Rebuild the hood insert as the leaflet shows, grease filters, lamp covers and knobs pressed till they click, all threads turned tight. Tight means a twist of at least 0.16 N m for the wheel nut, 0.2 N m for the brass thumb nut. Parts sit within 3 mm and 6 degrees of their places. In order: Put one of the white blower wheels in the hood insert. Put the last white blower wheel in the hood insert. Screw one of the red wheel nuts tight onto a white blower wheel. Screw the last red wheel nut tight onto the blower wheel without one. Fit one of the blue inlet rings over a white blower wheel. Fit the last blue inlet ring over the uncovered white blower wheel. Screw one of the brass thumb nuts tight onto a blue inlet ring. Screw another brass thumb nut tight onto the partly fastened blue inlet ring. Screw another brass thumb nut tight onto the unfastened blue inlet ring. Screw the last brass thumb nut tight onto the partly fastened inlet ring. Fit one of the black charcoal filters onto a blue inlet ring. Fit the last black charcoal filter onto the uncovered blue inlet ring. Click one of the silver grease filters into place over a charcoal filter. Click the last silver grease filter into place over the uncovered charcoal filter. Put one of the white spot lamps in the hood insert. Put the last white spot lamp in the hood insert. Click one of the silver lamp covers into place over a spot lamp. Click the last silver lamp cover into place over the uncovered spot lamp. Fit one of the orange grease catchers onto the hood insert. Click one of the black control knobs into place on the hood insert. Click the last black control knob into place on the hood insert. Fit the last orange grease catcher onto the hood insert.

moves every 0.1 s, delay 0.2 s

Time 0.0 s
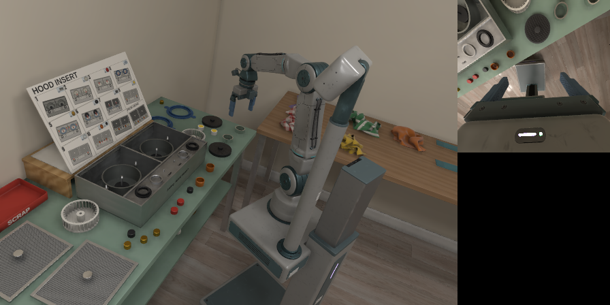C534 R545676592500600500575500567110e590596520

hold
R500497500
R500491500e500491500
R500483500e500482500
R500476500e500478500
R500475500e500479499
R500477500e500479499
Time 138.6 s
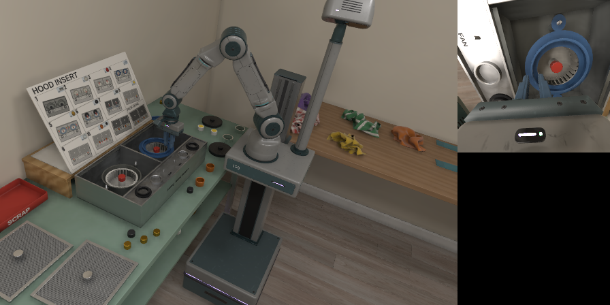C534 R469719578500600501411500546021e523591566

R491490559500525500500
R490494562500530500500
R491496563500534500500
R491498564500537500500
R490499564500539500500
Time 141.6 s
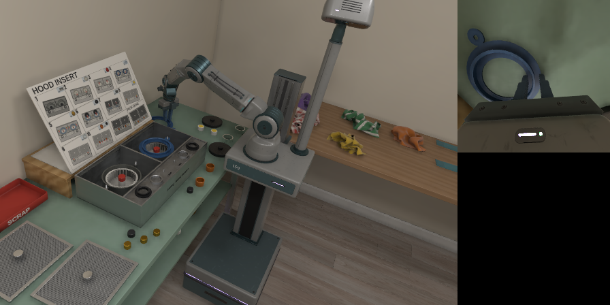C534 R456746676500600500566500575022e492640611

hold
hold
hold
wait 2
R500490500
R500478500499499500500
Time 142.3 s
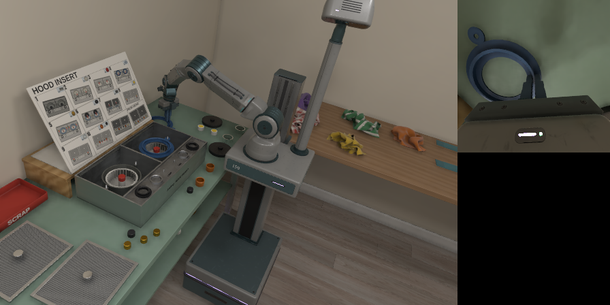C534 R456746676500600500566500576005e492640611

R502461499499497500500
R506449498500495500500
R512441495500492500500
R520442490500490500500e518457482
R532456486500489500500
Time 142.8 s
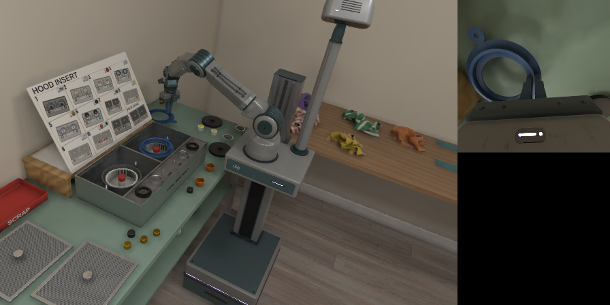C534 R458728675500600500561500579005e498625607

R541472480500488499500
R538487470499487499500
R528495459499486500500
R511500446500485500500
R496500437500483499500
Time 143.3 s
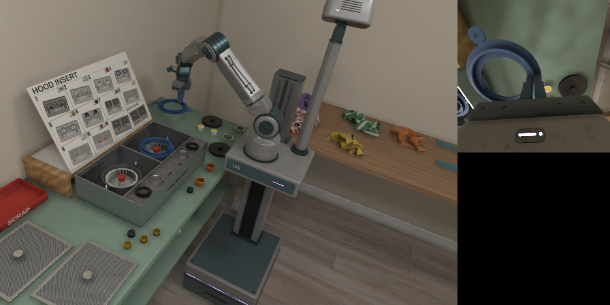C534 R475712664500600500542500591005e510604596

R483500434500481499500
R475500436499480500500
R471499439499480500500
R470499440499480500500
R469500439499479500500
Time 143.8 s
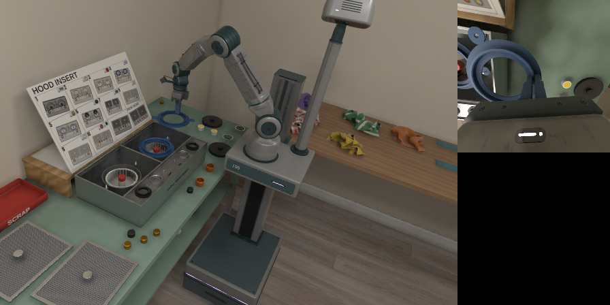C534 R469712631500600500509500600005e515597579

R469500439500479500500
R469499439500480500500
R469499439499480501500e494507475
R470500440499481501500
R470500440499482500500
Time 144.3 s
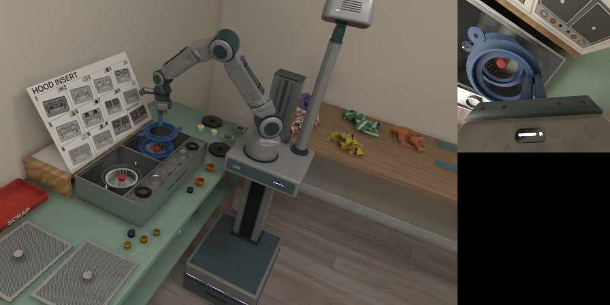C534 R454711602501600501475500597005e514598568

R469499440499482500500
R469499440500483500500
R470500440500485500500
R470500440499486501500
R470500441499488501500
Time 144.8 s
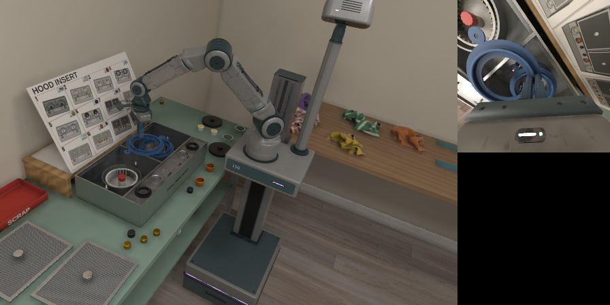C534 R435711566501600500441500581005e507606553

R472500444499490500500
R477501454500493500500
R483503466500495500500
R490509481499497501500
R496517492
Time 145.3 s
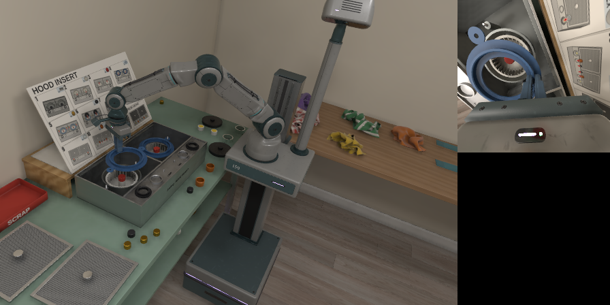C534 R421712537501600500427500568005e500619543

R499521499
R500520500
R501512500
hold
hold
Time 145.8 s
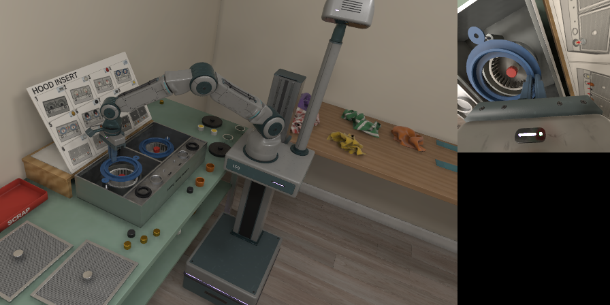C534 R419721534500600500426500567005e497623542

hold
R500500500500500499500
R500501501500499499500
R499503501501498500500
R498504501501498500500
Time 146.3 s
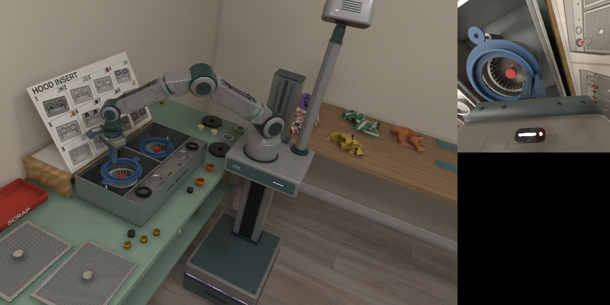C534 R419721534500600500426501567005e497624542

R499505500
R500505500
R501505500
R501505500
R500505500
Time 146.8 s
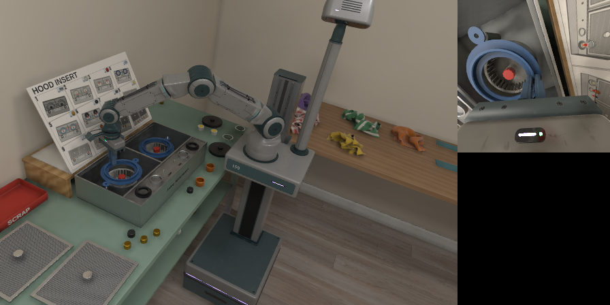C534 R418724534500600501424500565005e496625542

R500504500
R500504500
R500505500
R500505500
R500505500
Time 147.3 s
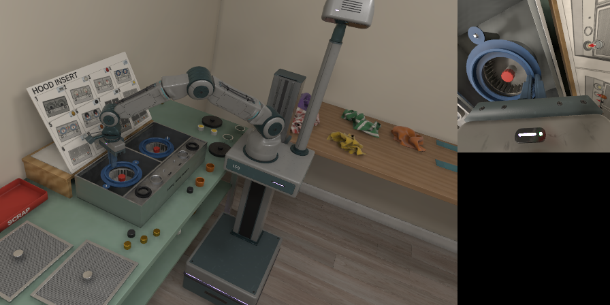C534 R419727534500600501424500565005e495627542

R501505500
R501504500
hold
hold
R500500500
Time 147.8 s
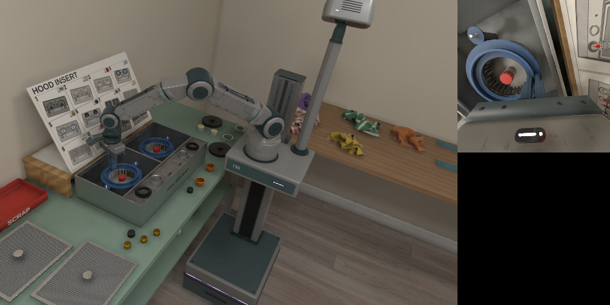C534 R418729534500600500424500565005e495628542

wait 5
R501500500500500500514
hold
hold
hold
R500495501
R500486501
R501479496
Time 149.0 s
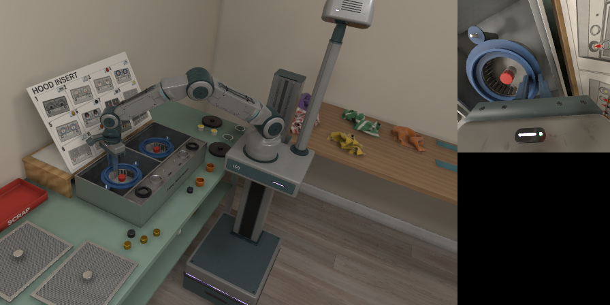C534 R419728534500600500424500565019e495627542

R504476489
R510477476500500500525
R516480461
R522485449
R524490442
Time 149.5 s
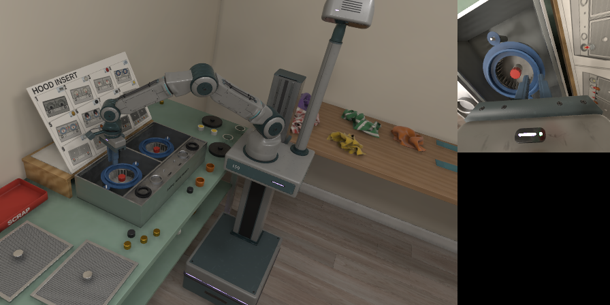C534 R420718529500600500424500565024e499622540

R525494440
R525497440
R525499440
R526501440
R526503440500501499500
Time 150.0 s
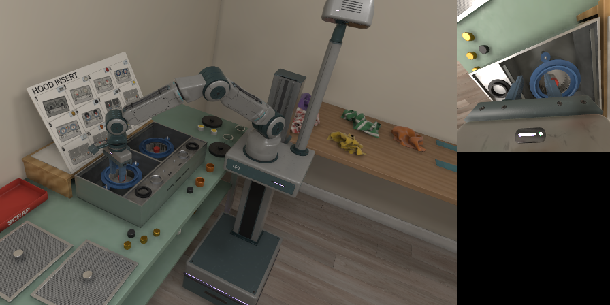C534 R433713499500600500424500565044e509619527

R525506440
R524511441
R524517443
R521525451
R515532464
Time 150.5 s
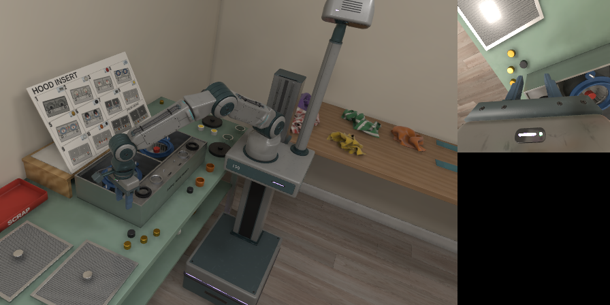C534 R448717464501600501425500566044e516631509

R509533479
R504527491
R501516498
R500507500
R499501500
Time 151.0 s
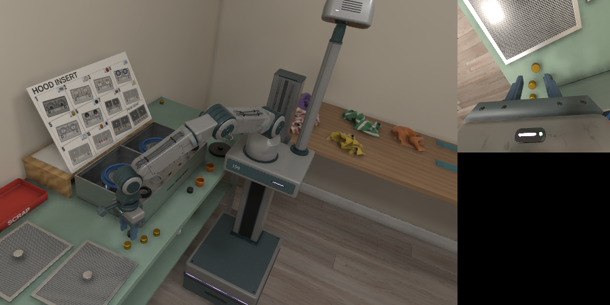C534 R454732450501600501425500566044e516642503

hold
hold
hold
R498509502499500501500
R497519503
R497523503
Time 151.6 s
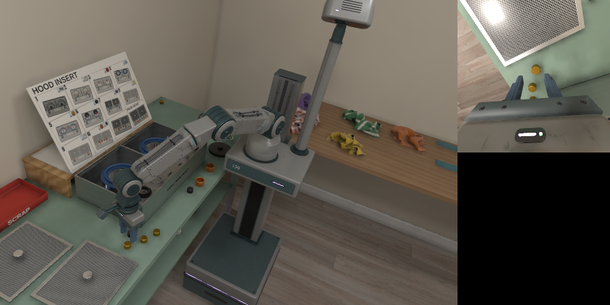C534 R454733450500600500425500566044e516643503

R498522501
R499518501
R500513500
R500507500
hold
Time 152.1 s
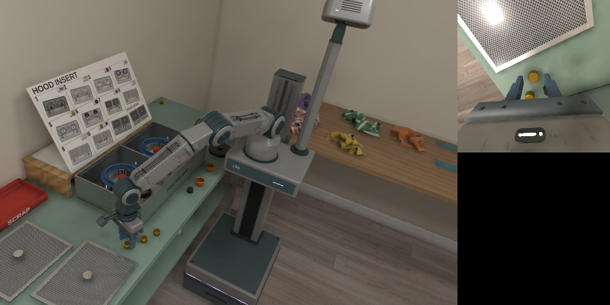C534 R452744451500600500425500566044e514649502

hold
R500500500500500500460
R500500500500500500460
R500500500500500500468
hold
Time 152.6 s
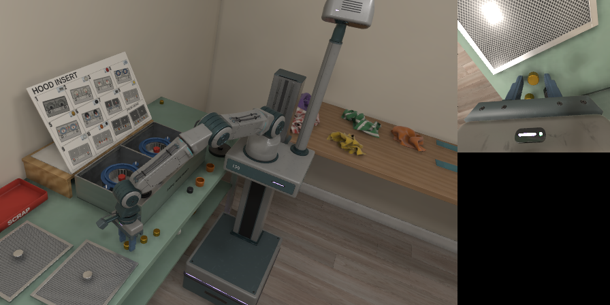C534 R452745451500600499425500566024e514649502

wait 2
R500489500
R500477501500497500500
R498462504500488500500
R495453508501477500500e502474509
R491449515500466500500e499470515
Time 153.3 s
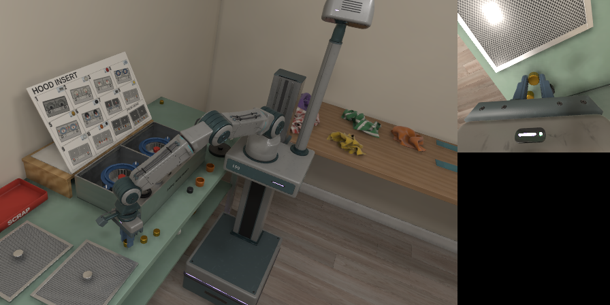C534 R452739451500600499422500563024e515643504

R487452522500458500500
R482461530500454500500
R480472533500454500500
R479482535500454500500
R478488537500454500500
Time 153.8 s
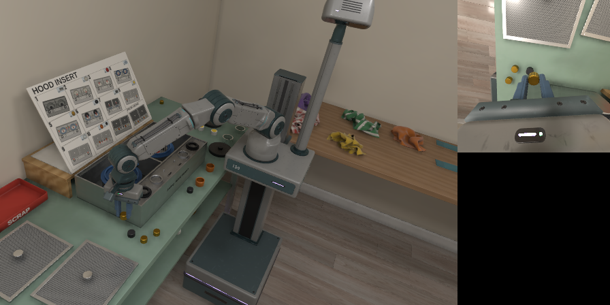C534 R446715462500600500400500497024e511629515

R477494539500454500500
R476497540500454501500
R474499543500454501500
R473500546500455500500
R473501545499462500500
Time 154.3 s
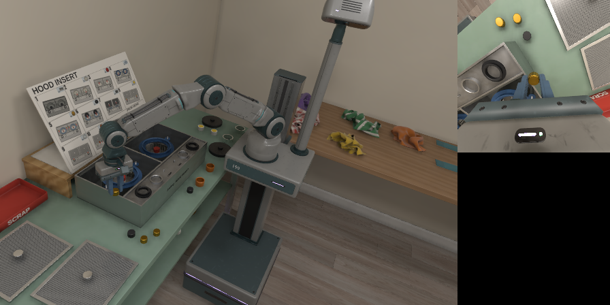C534 R433711483500600500437500422024e502625530

R476503540499471500500
R484510527500482501500
R491518514500491501500
R497521505
R499520502500499500500
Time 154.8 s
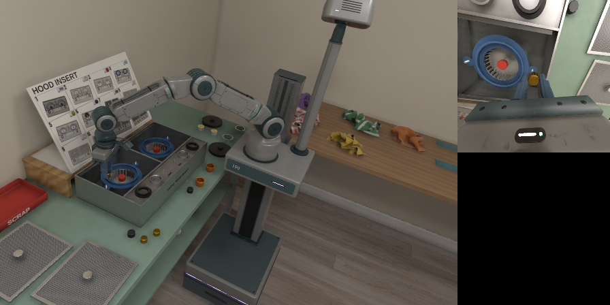C534 R422713502500600500485500401024e496627541

R500512500
hold
hold
hold
hold
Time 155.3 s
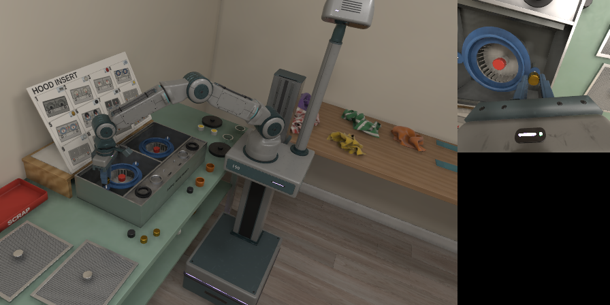C534 R421720503500600500489500401024e494630541

R500502499
R499504498501500500500
R499505499
R500505500
R500504501
R500504500
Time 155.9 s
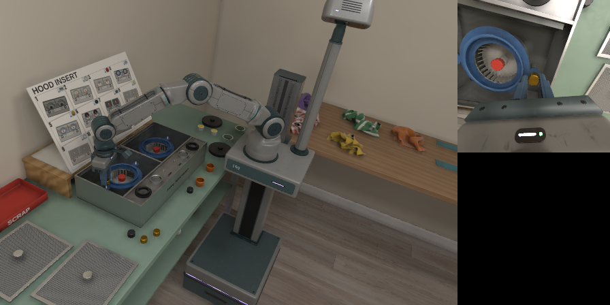C534 R421722502500600501489501401024e493632540

R500504500
R500505500
R500505500
R500505500
R501504500
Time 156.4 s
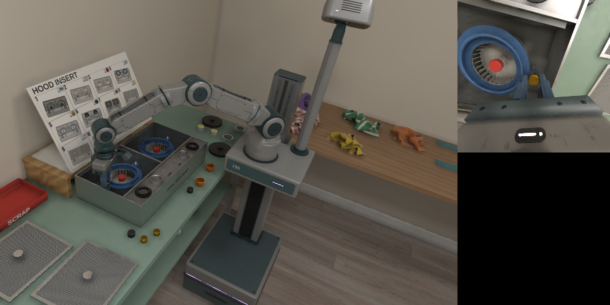C534 R421725502500600500489500401024e493633540

R501504500
hold
hold
R500502500500524499500
R500502500500548499500
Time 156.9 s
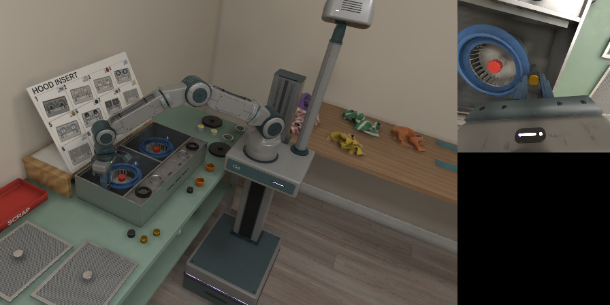C534 R421726502500600501489501401024e493634540

R500502500500557500500
R501502500500558500500
R501502500500558500500e507499484
R501502499500558500500
R501502499501558499500
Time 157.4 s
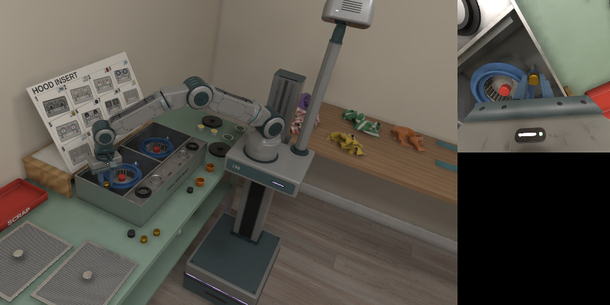C534 R421726503500600500411500454024e495633534

R501502499501559499500
R501502499500559500500
R501502499500558500500
R501502499500558499500
R501502499500559499500
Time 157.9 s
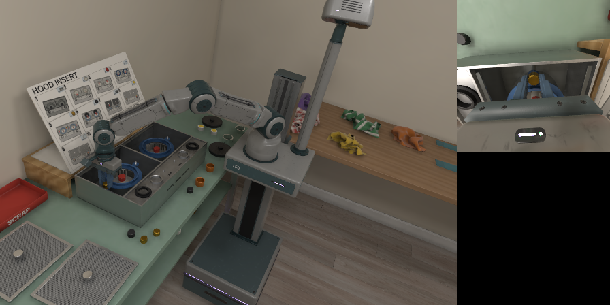C534 R421726503499600500418500557024e498634528

R501502499500559499500
R501502499500558499500
R501503499500558499500
R501503499500558499500
R501503499500558499500
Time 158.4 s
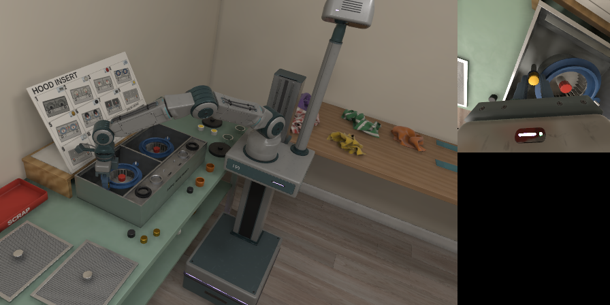C534 R421726503500600500511500599024e501636523

R501503499500559499500e505509487
R501503499500559499500
R501503499501558499500
R501503499501558499500
R501503499500558500500
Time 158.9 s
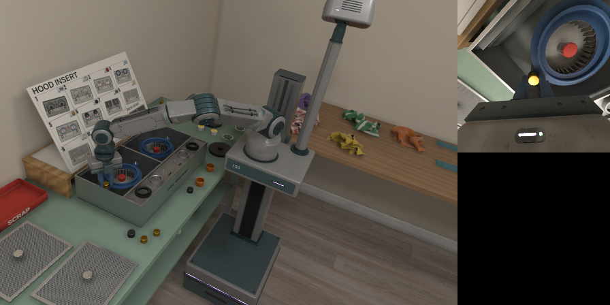C534 R420726503500600500593500538024e503640517

R502503498500558500500
R502503498500555499500
R501503498500535499500
R501503499500513499510
R501503499500502499506
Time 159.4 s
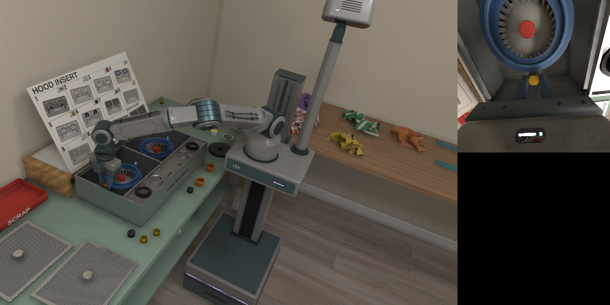C534 R420726503500600500585500448024e505643514

R501502499
R501500500500500500500
R501499500500497500500
R500497500500478500500
R500495500500457500500e499495504
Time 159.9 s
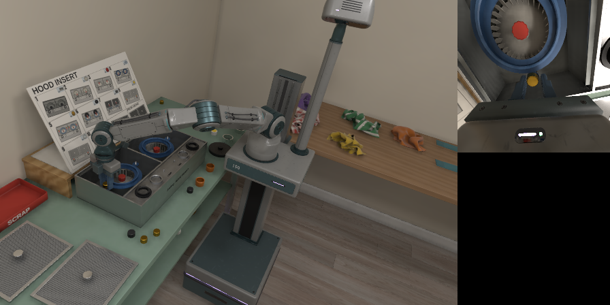C534 R421727503500600500585500447030e505643514

R500496500499447500500e499495505
R500499500499446500500e497494507
R499500500500445500500
R500499500500445501500
R500499500499446500500
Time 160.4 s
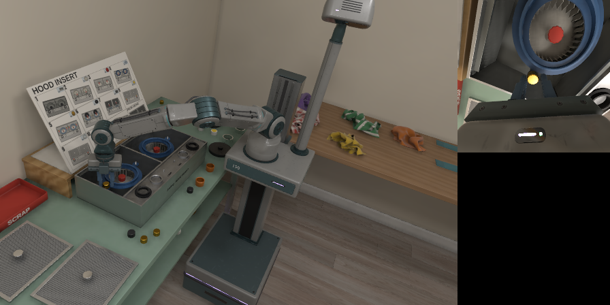C534 R421725503500600500593499536030e503640517

R500500500499446500500
R499500501500445500500
R501500500500445500500
R500500500500446500500
R500500500500446500500
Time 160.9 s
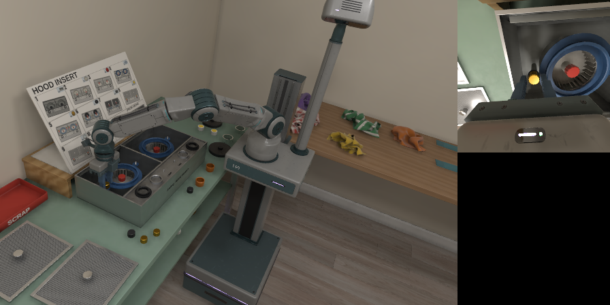C534 R421725503500600500518500598030e501637522

R500499500499446500500
R500499500499445500500
R500500501500445501500
R500500500500446501500
R501499500500446500500e497498507
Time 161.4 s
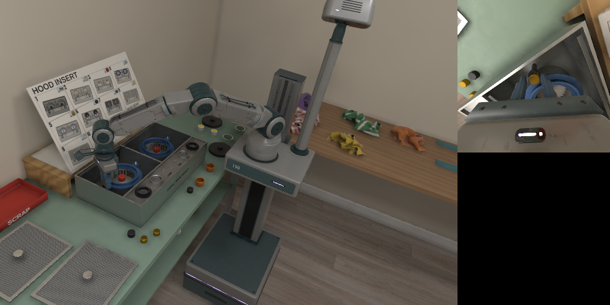C534 R421725503500600500425500567030e498634528

R500499501500446500500
R500500500500445500500
R500500500499445500500
R500500500499446500500
R500500501500446500500
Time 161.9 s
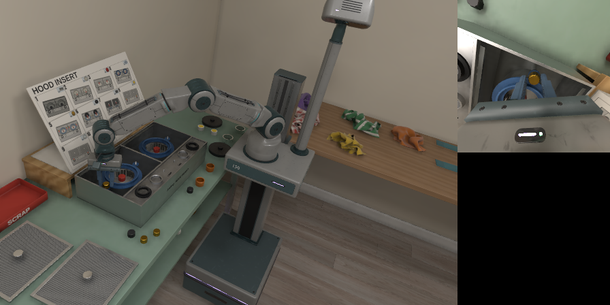C534 R421725502500600500402500481030e497633532

R500500500500445501500
R500500500500445500500
R500502500500446500500
R500504500499450500500
R500503500499468500500
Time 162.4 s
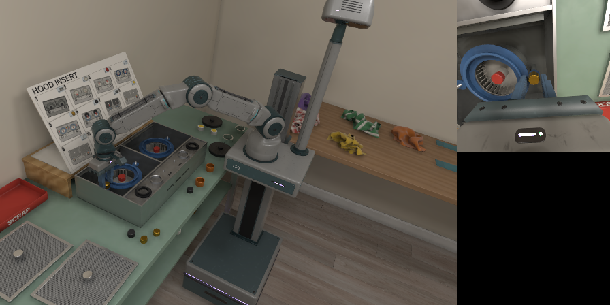C534 R421726502500600501474501403030e493634539

hold
hold
R500501500
R500501500500500500470
hold
hold
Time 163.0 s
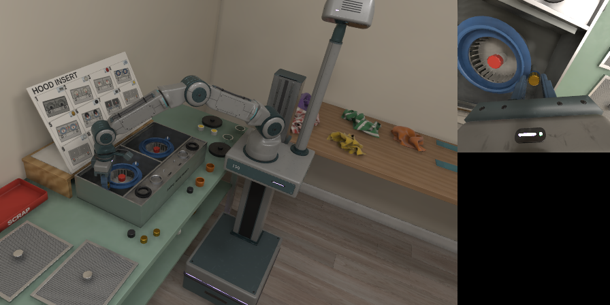C534 R421726503500600500502500400030e492634541

hold
R500501500500504500500
R500501500500523500500
R500501500500543500500
R500501500500553500500
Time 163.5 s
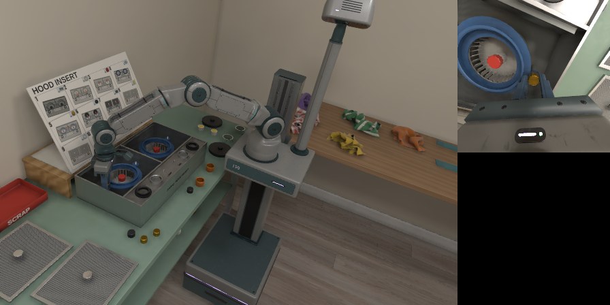C534 R421726502500600500497500400024e492634540

R500501500501555500500
R500501500501555500500
R500501500500555500500e506501485
R500502500500555499500
R501502500501554499500
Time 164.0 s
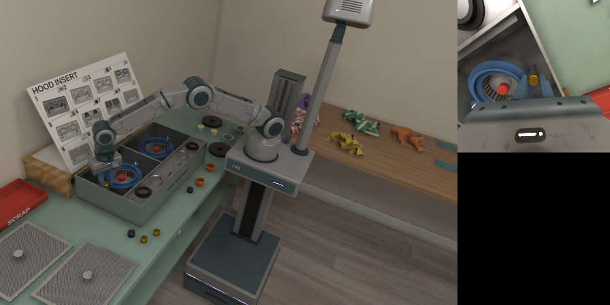C534 R421726502500600500415500447024e496633534

R501502500501554499500
R501502500501555499500
R501502500500555499500
R501502500500554499500
R501502499500554499500
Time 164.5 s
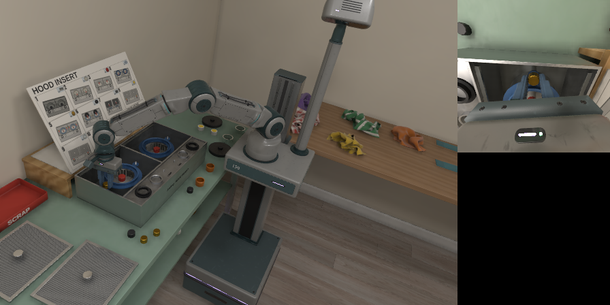C534 R421726503500600500411500545024e498635528

R501502499500554499500
R501502499500555499500
R501502499500555499500
R501502499500554499500
R501502499500554499500e505508487
